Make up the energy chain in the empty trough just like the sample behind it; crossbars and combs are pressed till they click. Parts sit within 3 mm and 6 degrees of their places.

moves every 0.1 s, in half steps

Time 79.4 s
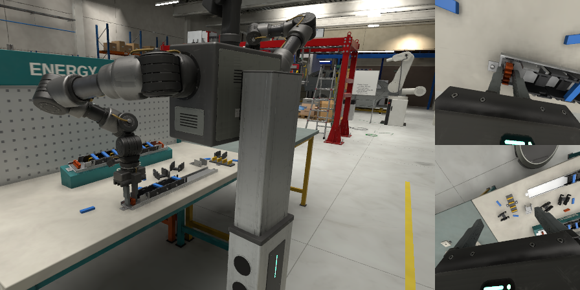C514 R541516618494600499434496425110e596439583 L423616490500600500556500583022e376517465

R546548517497502512500
R544560516496500514500
R539572513496498514500
R531584508496496514500e554594515
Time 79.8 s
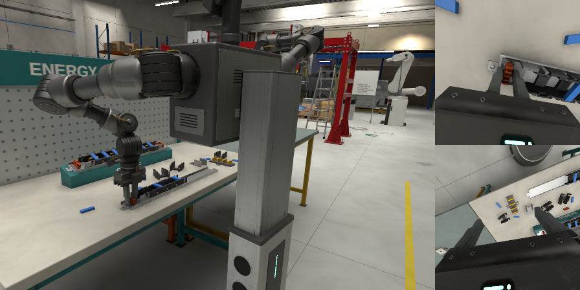C514 R549528621485599496435487425110e608452584 L423616490500600500556500583022e376517465

R518594505494492513500e547604523
R506602499494486513500e535614531
R490606496493482512500e520610536
R473608490494476510500e507612542
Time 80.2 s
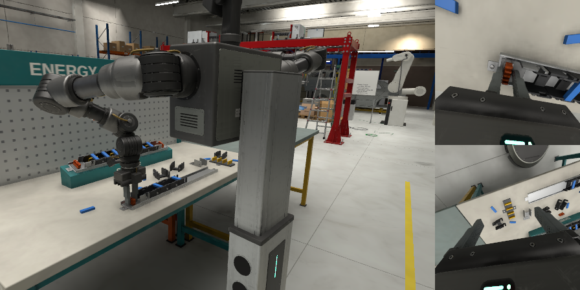C514 R550548621477597490443478421110e615472589 L423616490500600500556500583022e376517465

R458606488495470508500e491610549
R446600485498464506500e474600552
R437592484500460504500e457590558
R431582482503458502500e446578560
